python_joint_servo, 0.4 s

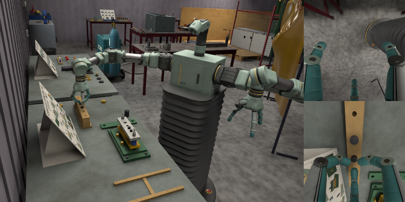R joints 90 69 -93 80 -123 106 37, 479 -528 102, 0 0 -100, -50 86 0, 20, tips 0 -18 132, 16 9 132, -16 9 132. L joints 122 86 -98 132 -122 135 -92, 290 401 229, 0 0 -100, 0 -100 0, 142, tips 0 82 147, 71 -41 147, -71 -41 147. Torso joints 380. Base. Camera 1349 572 753, -76 -51 -41, -58 81 7
right.servo_j([1.570, 1.208, -1.617, 1.390, -2.147, 1.843, 0.642])
right.gripper.move(0.020)
right.move_thumb(0.000, -0.018, 0.132)
right.move_index(0.016, 0.009, 0.132)
right.move_middle(-0.016, 0.009, 0.132)
left.servo_j([2.136, 1.506, -1.716, 2.298, -2.133, 2.349, -1.609])
left.gripper.move(0.142)
left.move_thumb(0.000, 0.082, 0.147)
left.move_index(0.071, -0.041, 0.147)
left.move_middle(-0.071, -0.041, 0.147)
torso.move(0.380)
base.move(0.000, 0.000, 0.000)

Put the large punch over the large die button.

right.servo_j([1.562, 1.208, -1.616, 1.391, -2.148, 1.834, 0.648])
right.move_index(0.015, 0.008, 0.132)
right.move_middle(-0.015, 0.009, 0.132)
